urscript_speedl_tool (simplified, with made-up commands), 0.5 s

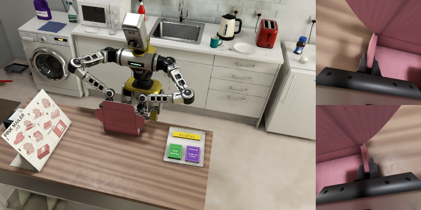R -306 1343 1348, -11 85 -52, -98 0 21, 9. L -84 1345 1311, -11 85 -51, -98 0 21, 10. Base. Camera 1373, 2 65 76, 100 -3 0

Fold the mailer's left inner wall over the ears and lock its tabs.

right: speedl(in_tool([0.008, -0.001, -0.011, 0.00, 0.00, 0.00]), a=5)
right: rq_move(241)
left: speedl(in_tool([0.024, 0.000, -0.036, -0.01, -0.01, 0.00]), a=5)
left: rq_move(242)
set_base([0.000, 0.000, 0.000])
